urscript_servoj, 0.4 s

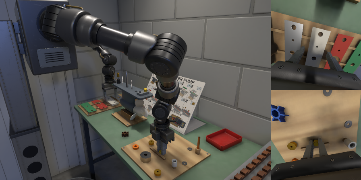R joints 69 56 -121 97 -42 -17 -55, 383 -431 16, 1 0 -100, 3 -100 0, 17. L joints 77 28 -123 95 -52 -15 68, 453 238 46, 0 1 -100, -100 -4 0, 74. Torso joints 855. Base. Camera -77 -959 560, 50 80 -34, 84 -54 -3
servoj([1.2031, 0.9772, -2.1130, 1.6929, -0.7359, -0.2981, -0.9555]) # right
rq_move(216) # right
servoj([1.3393, 0.4861, -2.1440, 1.6667, -0.9120, -0.2664, 1.1899]) # left
rq_move(83) # left
set_torso([0.855])
set_base([0.000, 0.000, 0.0000])

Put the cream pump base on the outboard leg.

servoj([1.3117, 1.0025, -2.0776, 1.8475, -0.8902, -0.3232, -0.8313]) # right
rq_move(234) # right
servoj([1.3390, 0.4868, -2.1441, 1.6657, -0.9111, -0.2657, 1.1884]) # left
set_base([0.000, 0.000, 0.0003])
